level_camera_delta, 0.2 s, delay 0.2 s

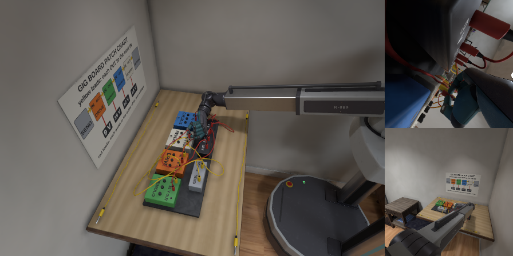R -31 802 714, -84 25 -48, 51 6 -86, 0, tips 19 37 104, 19 57 104, 7 32 70, -8 28 64, -17 31 56. Base. Camera 902, -1 72 69, 100 1 0

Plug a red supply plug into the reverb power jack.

R500504500501500501500t501507495i501495497m500500500r500500498l501500501 B500500500
